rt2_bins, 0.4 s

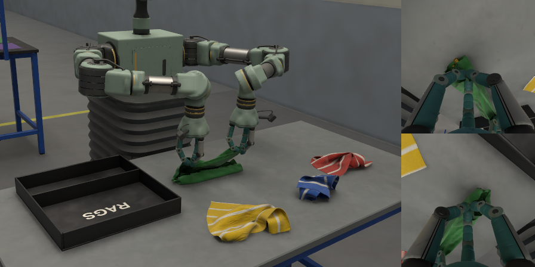R 509 -98 84, -3 0 -100, -100 0 3, 0, tips 0 -5 147, 7 7 147, -7 3 144. L 513 98 83, -3 0 -100, 100 0 -3, 1, tips 0 4 146, 4 -8 146, -11 -5 143. Base. Camera 1580 -873 655, -75 56 -34, 59 81 4

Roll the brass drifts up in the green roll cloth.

0 100 128 149 127 141 128 201 128 128 128 128 128 128 128 128 128 97 129 149 128 139 128 208 128 128 128 128 128 128 128 128 128 128 128 128
